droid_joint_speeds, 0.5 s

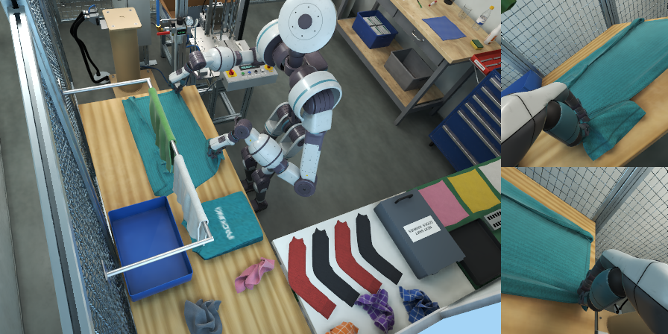R joints -8 36 15 124 25 -72 21, 463 -465 40, -3 -5 -100, 98 -20 -2, 0, tips 21 47 154, 30 62 155, 5 61 154. L joints 10 25 -39 137 -6 -89 40, 401 48 49, -2 0 -100, -99 10 2, 0, tips 22 -54 150, 29 -72 154, 6 -66 152. Torso joints 539. Base. Camera 967 1044 1669, -36 -44 -82, -90 39 19

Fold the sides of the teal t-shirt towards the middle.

[0.27, 0.09, -0.17, -0.03, -0.09, -0.36, 0.08, 1.00, 0.000, 0.000, 0.000, 0.000, 0.000, 0.000, 0.000, 0.000, 0.000, 0.26, -0.13, 0.11, -0.04, 0.22, -0.32, -0.09, 1.00, 0.000, 0.000, 0.000, 0.000, 0.000, 0.000, 0.000, 0.000, 0.000, 0.000, 0.000, 0.000, 0.000]
